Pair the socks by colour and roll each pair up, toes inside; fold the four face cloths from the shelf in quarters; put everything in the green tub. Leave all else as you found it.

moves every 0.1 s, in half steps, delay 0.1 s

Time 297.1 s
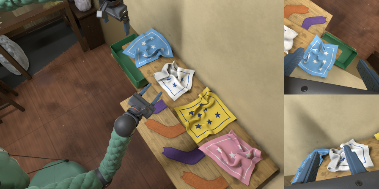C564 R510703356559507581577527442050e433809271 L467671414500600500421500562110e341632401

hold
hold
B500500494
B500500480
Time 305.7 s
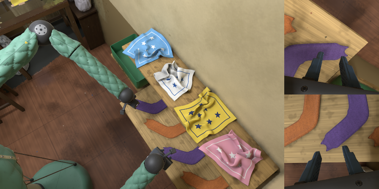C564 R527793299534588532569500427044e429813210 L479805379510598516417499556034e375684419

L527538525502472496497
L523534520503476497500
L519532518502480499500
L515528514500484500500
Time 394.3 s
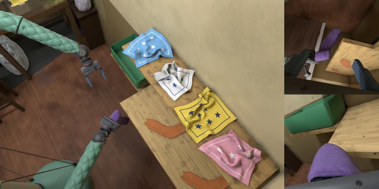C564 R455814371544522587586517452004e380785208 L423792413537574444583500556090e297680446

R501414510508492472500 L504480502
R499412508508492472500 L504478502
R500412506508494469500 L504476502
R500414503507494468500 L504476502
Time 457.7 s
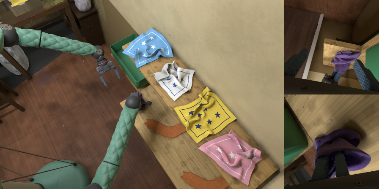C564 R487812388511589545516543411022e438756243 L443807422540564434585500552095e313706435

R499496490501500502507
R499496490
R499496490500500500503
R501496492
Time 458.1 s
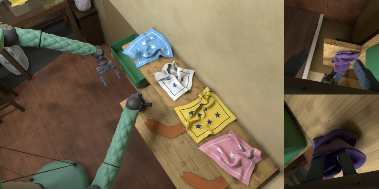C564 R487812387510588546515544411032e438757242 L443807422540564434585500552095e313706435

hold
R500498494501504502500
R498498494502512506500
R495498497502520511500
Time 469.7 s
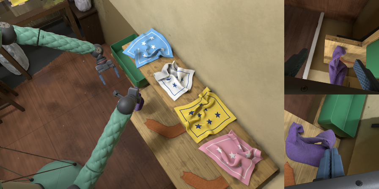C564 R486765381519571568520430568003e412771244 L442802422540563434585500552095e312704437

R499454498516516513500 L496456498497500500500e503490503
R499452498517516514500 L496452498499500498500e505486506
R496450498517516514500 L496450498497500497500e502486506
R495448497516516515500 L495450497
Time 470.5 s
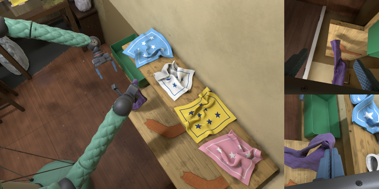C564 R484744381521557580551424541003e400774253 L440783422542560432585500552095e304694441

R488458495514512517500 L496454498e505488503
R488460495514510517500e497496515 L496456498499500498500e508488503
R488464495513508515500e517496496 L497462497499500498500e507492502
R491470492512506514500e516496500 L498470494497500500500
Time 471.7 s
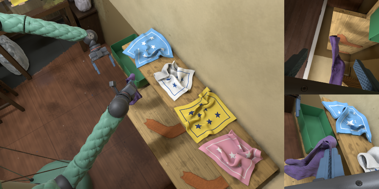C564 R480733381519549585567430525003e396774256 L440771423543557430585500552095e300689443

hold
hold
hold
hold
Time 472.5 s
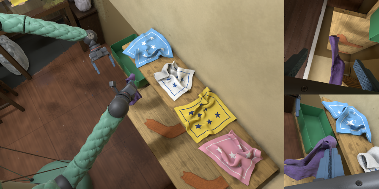C564 R480733381519549585567430525003e396774256 L439771423543557430585500553095e300689443

hold
hold
hold
hold
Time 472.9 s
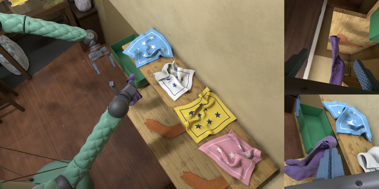C564 R480733381519549585567430525003e396774256 L439771423543557430585500552095e300689443

hold
hold
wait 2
L500488494501500502500
L503476492
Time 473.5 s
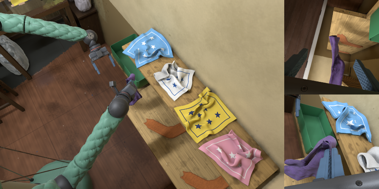C564 R480733381519549585567430525003e396774256 L439771423543557430585500553095e300689443

L506456489504498502500
L508444488505498503500e514470507
L513428484508498503500
L513418481510496505500
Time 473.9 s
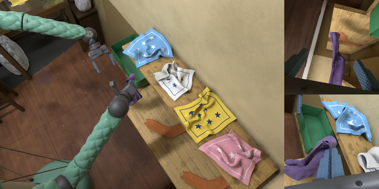C564 R480733381519549585567430525003e396774256 L441763421543559432585501553095e299684444

L514412480508496506500
L514408480508496506500e517458507
L514410480508496506500e519452507
L514414480510496505500e521454506
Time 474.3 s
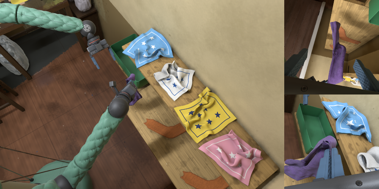C564 R480733380519549585567430525003e396774256 L444744417542566437583501556095e299671447

L511426482507498505500e521466503
L511436485505498503500e520474501
L508450488
L505466490503500503500
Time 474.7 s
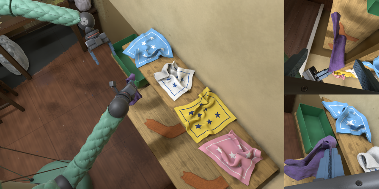C564 R480733380519549585567430525003e396774256 L447729414542570442582500558095e300664448

L500482494501500502500
hold
hold
hold
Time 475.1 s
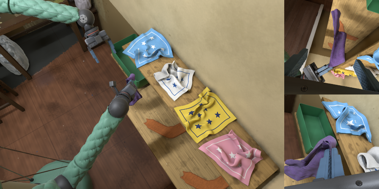C564 R480733381519549585567430525003e396774256 L447727414541570442581500558095e300663448

hold
R499496496
L500496494
hold
L499496496
hold
L499496496
hold
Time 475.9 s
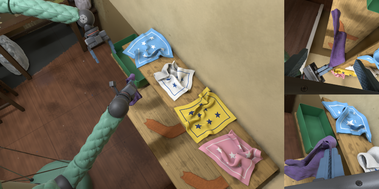C564 R480733380519549585567430525003e396774256 L447727414541570442581500558095e300663448

L499500496500500500497
L500504494
L502514493499500498500
L503526492499500498497
L505538490497500497496
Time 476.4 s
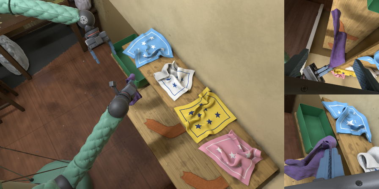C564 R480733380519549585567430525003e396774256 L448728413541570442581500558092e300664448

L505548488496500495500e522532495
L507556486495500497500
L508564485493500495500
L510570484493500495496
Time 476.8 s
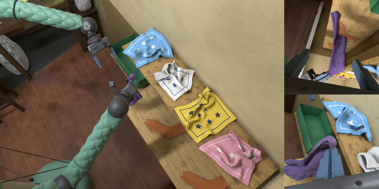C564 R480733380519549585567430525003e396774256 L449739412543567439582500558088e302669447

L508578482493498495500e528558486
L510578481492500494500e531560484
L511580482492500494500e531566481
L510584481492500494496e531572478
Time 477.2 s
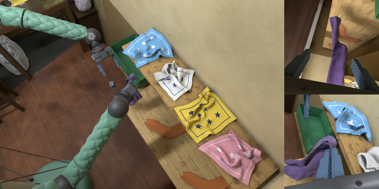C564 R480733380519549585567430525003e396774256 L451755409545562436582501558084e306680445

L510586481492498494500e532574475
L510582484493498495500e532574473
L511582482495500494500e535574470
L510578484495500494496e534572468
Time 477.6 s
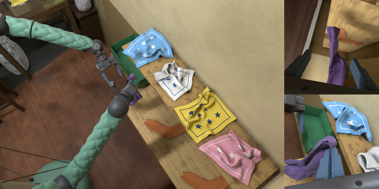C564 R480733380519549585567430525003e396774256 L454773405548556432581501558080e310693441

L510570484493500495500e532568467
L507568483493500495500e531564465
L508560485493498495500e532558467
L507550486496498495496e528556468
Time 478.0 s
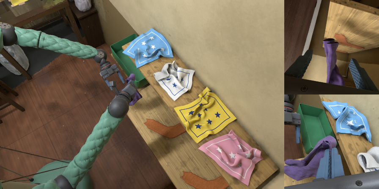C564 R480733380519549585567430525003e396774256 L456791402550550429582500558076e315709434

L506542489497500497500e520562465
L503532492497500497500e517554467
L502520493e519536476
L500508497
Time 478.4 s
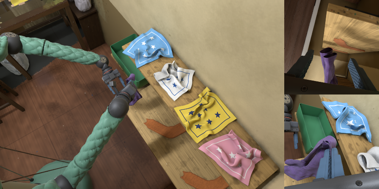C564 R480733380519549585567430525003e396774256 L457799401551547428582500558072e315716430

hold
L500498497500500500497
hold
hold
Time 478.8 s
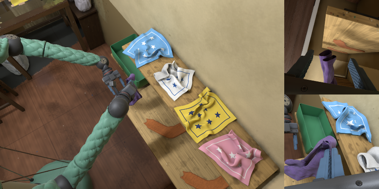C564 R480733380519549585567430525003e396774256 L457801401551547428581500558072e316718429

hold
hold
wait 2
L496494495500496500505
L495492494500492500509
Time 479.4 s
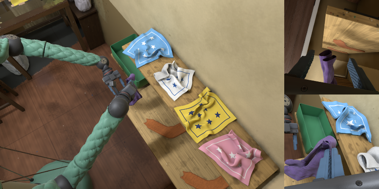C564 R480733380519549585567430525003e396774256 L457801401551547428581500558069e315718429

L492490488499484498500
L490488485497478497504
L488486484497474497500
L489484481497472497504
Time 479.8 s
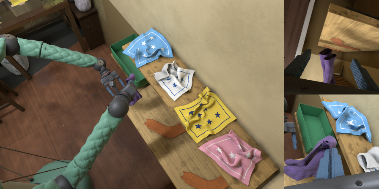C564 R480733380519549585567430525003e396774256 L456799399561545434573500568082e307719430

L487484479497468497500
L489484481496468495504
R500496497 L490484482498470494500
L494484484499472496500
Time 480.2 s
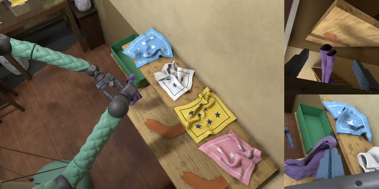C564 R480733380519549585567430525003e396774256 L454797396573543447558501581090e299719430

L497484484499472496500
L501484480499472496504e485520489
L505486475499472496500e498516491
L509484474498472494500
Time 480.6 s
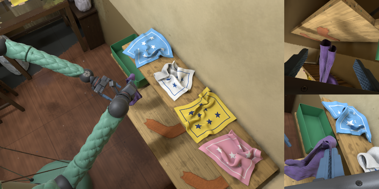C564 R480733381519549585567430525003e396774256 L453795393584540463541500591094e293720430

L512480474498472494500
L509484474499472496504e525496502
L508484475499474496500
L506490476500478497500
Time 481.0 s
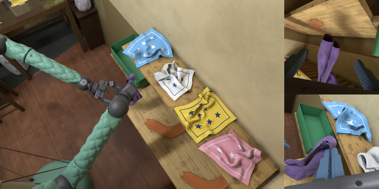C564 R480732381519549585567430525003e396774256 L455792388591536480521500598098e295718431

L506488482500484497500
L505490488500490497500
L501496492500494500500
L500496494500498500500
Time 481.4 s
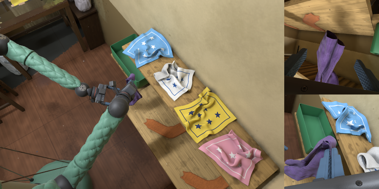C564 R480732381519549585567430525003e396774256 L456790384594534492508500600098e298719431

L500496497
hold
hold
hold
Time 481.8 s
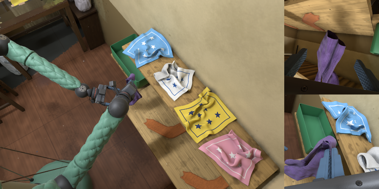C564 R480732381519549585567430525003e396774256 L456790384594534492508500600098e298719431

L505498496
L513500497500500500497
L523504496
L532510494
L540512494500500500497
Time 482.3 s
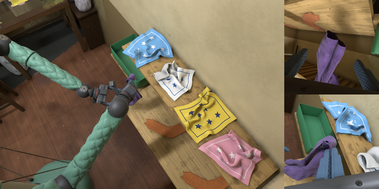C564 R480732380519549585567430525003e396774256 L459791384594534492508501600095e301720430

L543514495500500500495
L544514493
L543514495503500500497
L540512494
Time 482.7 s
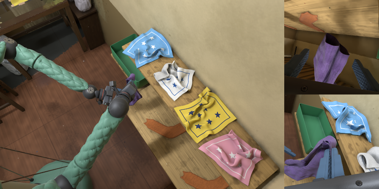C564 R480733381519549585567430525003e396774256 L469795383594534492508501600087e311724426

L536510496
L527506495
L516502497
L506500498
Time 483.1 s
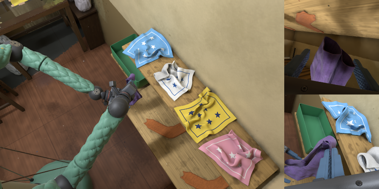C564 R480733381519549585567430525003e396774256 L476798383594534492508500600087e316725424

L500498497500500500497
L500496497
hold
L500496497500500500494
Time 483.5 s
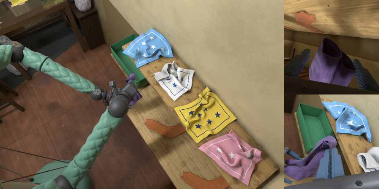C564 R480732381519549585567430525003e396774256 L477798383594534492508500600086e316726424

hold
L499496498500500500494
hold
hold
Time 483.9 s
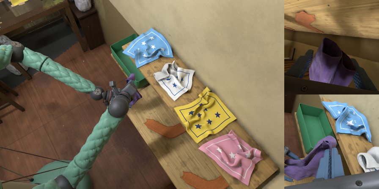C564 R480733380519549585567430525003e396774256 L477798383594534492508500600074e316726424

L499496496500500500494
hold
L500496497500500500494
hold
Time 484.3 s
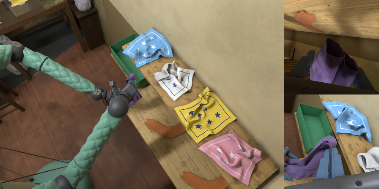C564 R480732381519549585567430525003e396774256 L477798383594534492508500600068e316726424

hold
hold
L499496496500500500494
hold
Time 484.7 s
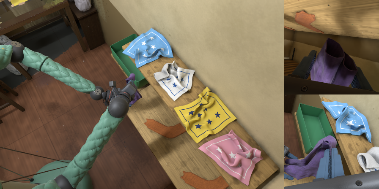C564 R480732381519549585567430525003e396774256 L477798383594534492508501600056e316726424

L500496497502500499494
hold
hold
hold
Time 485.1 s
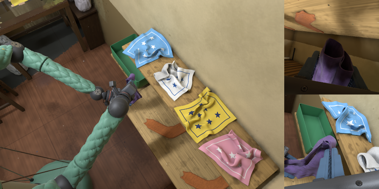C564 R480732381519549585567430525003e396774256 L477798383594534492508500600050e316726424

L497498497500500500494
hold
L499496498500500500494
hold
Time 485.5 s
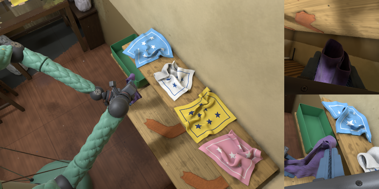C564 R480732381519549585567430525003e396774256 L477798383594534492508500600038e316726424

L500496497
hold
L500496497500500500494
hold
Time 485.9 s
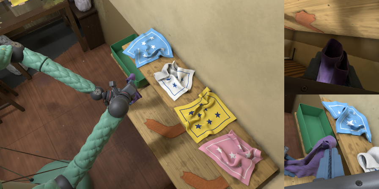C564 R480732381519549585567430525003e396774256 L477798383594534492508500600032e316726424

L500496497501500502494
hold
hold
hold
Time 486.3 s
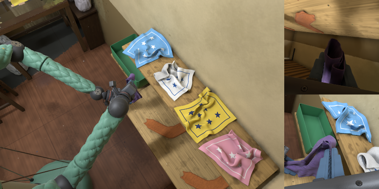C564 R480732381519549585567430525003e396774256 L477798383594534492508500600026e317725424

L497496497500500500494
hold
L500496497500500500494
hold
